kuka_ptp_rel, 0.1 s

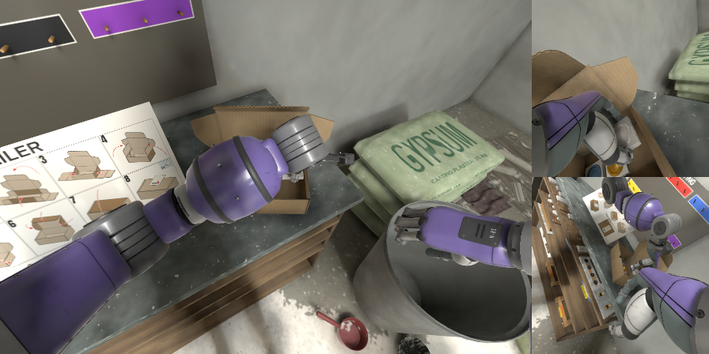R joints -32 52 38 143 75 -54 -44, 288 -275 144, 24 -7 -97, 52 85 7, 33, tips 15 23 124, 21 71 125, 4 71 125, -12 71 121. L joints 65 5 -63 95 7 -91 61, 501 -78 101, 2 0 -100, -100 4 -2, 51, tips 15 -16 124, 21 -82 125, 5 -82 125, -12 -82 121. Torso joints 461. Base. Head -2 54. Camera 146 -2 558, 58 -2 -81, -3 -100 0

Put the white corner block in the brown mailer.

R: PTP_REL {A1 0.03, A2 0.04, A3 -0.04, A4 0.01, A5 -0.04, A6 0.00, A7 0.07}
R: GRIP(33.0)
L: PTP_REL {A1 -1.49, A2 0.50, A3 -0.72, A4 -1.68, A5 -1.14, A6 2.86, A7 0.47}
L: GRIP(36.4)
